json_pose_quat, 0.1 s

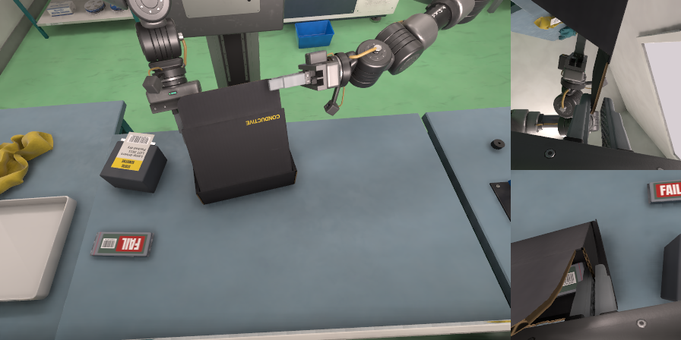R 524 -85 143, 59 11 -80, 15 -99 -2, 2. L 475 116 243, 18 -98 0, 79 14 60, 14. Base. Camera 879 79 614, -48 -2 -88, 5 100 -5
{"right": {"position": [0.524, -0.085, 0.143], "rotation": [0.035, -0.946, -0.069, -0.315], "gripper": 0.002}, "left": {"position": [0.475, 0.116, 0.243], "rotation": [0.657, 0.601, 0.372, -0.261], "gripper": 0.014}, "base": [0.000, 0.000, 0.000]}

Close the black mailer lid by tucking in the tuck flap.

{"right": {"position": [0.525, -0.085, 0.143], "rotation": [0.035, -0.946, -0.067, -0.315], "gripper": 0.000}, "left": {"position": [0.477, 0.101, 0.243], "gripper": 0.000}}
